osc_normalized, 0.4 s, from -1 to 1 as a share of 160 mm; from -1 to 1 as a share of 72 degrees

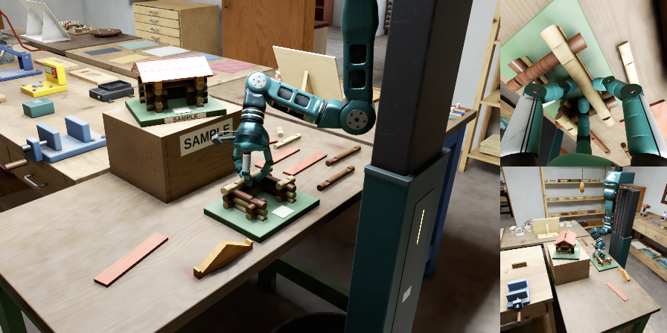R 232 170 80, 0 0 -100, 48 -88 0, 25, tips 0 -20 151, 20 12 152, -16 10 151. Base. Camera -501 984 648, 60 -67 -44, -74 -67 1

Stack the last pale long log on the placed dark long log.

[0.007, 0.015, -0.005, 0.000, 0.000, 0.000, 0.86, 0.000, 0.000, 0.000, 0.000, 0.000, 0.000, 0.000, 0.000, 0.000, 0.000, 0.000, 0.000]
